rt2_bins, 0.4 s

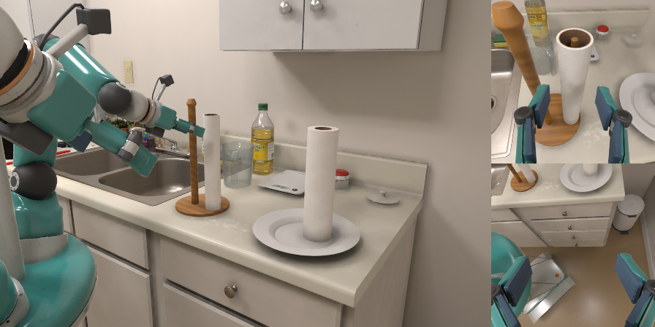R 373 -372 337, 43 62 -65, 75 -65 -12, 96. L 476 191 258, 73 53 -43, 59 -81 0, 56. Camera 451 -820 449, 16 95 -27, 99 -17 0

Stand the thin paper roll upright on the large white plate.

0 128 128 128 128 128 128 0 131 130 126 128 128 128 106
